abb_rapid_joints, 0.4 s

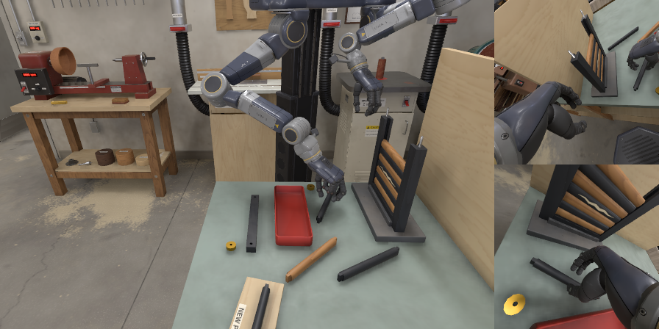R joints 97 54 -127 102 50 -33 -11, 374 -244 43, 0 0 -100, 84 54 0, 26, tips 15 25 124, 25 66 126, 7 66 125, -10 41 57, -22 41 52. L joints -14 106 -115 132 65 -92 149, 254 2 248, -1 0 -100, -100 0 1, 33, tips 15 -23 124, 23 -71 125, 6 -70 125, -10 -41 66, -22 -39 59. Torso joints 691. Base. Camera 944 -838 578, -78 42 -47, 48 87 -3
T_ROB_R: MoveAbsJ [96.9,53.5,-126.8,101.9,50.0,-33.1,-10.7], vmax, fine, tool0;
T_ROB_R: g_MoveTo 26.1;
T_ROB_R: Set_thumb [14.9,24.9,124.5];
T_ROB_R: Set_index [24.5,66.3,125.6];
T_ROB_R: Set_middle [6.6,65.7,125.3];
T_ROB_R: Set_ring [-9.8,41.3,57.2];
T_ROB_R: Set_little [-21.9,41.5,51.6];
T_ROB_L: MoveAbsJ [-14.1,105.8,-115.4,131.9,64.5,-91.7,149.1], vmax, fine, tool0;
T_ROB_L: g_MoveTo 33.1;
T_ROB_L: Set_thumb [14.9,-22.5,124.1];
T_ROB_L: Set_index [23.4,-70.8,125.4];
T_ROB_L: Set_middle [6.3,-70.5,125.3];
T_ROB_L: Set_ring [-9.6,-40.5,66.1];
T_ROB_L: Set_little [-21.8,-39.5,59.1];
Set_torso [690.8];
Set_base [0.0,0.0,0.0];

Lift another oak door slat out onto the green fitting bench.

T_ROB_R: MoveAbsJ [87.4,60.8,-113.9,111.3,58.5,-44.4,-7.9], vmax, fine, tool0;
T_ROB_R: g_MoveTo 36.4;
T_ROB_R: Set_thumb [14.9,20.7,124.4];
T_ROB_R: Set_index [23.5,72.7,125.4];
T_ROB_R: Set_middle [6.5,72.6,125.3];
T_ROB_R: Set_ring [-9.8,40.3,62.1];
T_ROB_R: Set_little [-21.2,39.7,57.9];
T_ROB_L: MoveAbsJ [-14.0,105.8,-115.4,131.9,64.5,-91.7,149.0], vmax, fine, tool0;
T_ROB_L: g_MoveTo 33.6;
T_ROB_L: Set_thumb [15.0,-22.6,124.1];
T_ROB_L: Set_index [23.3,-70.7,125.4];
T_ROB_L: Set_middle [6.3,-70.4,125.3];
T_ROB_L: Set_ring [-9.7,-40.6,65.5];
T_ROB_L: Set_little [-21.6,-39.5,59.1];
